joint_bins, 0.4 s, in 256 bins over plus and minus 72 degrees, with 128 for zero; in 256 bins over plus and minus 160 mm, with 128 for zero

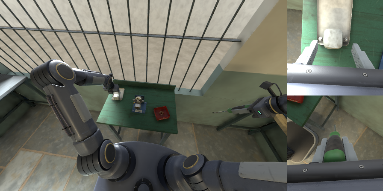R joints 41 0 1 97 11 68 -87, 368 -433 1093, 32 28 -90, 64 -76 0, 29. L joints 18 36 2 96 -34 30 12, 541 344 884, 29 3 -96, 6 -100 -1, 70. Torso joints 528. Base. Head 9 52. Camera 47 11 1534, 61 10 -79, 15 -99 0

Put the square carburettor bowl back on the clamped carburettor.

128 128 128 128 128 128 128 44 128 129 127 128 128 126 129 161 128 128 128 128 128 128
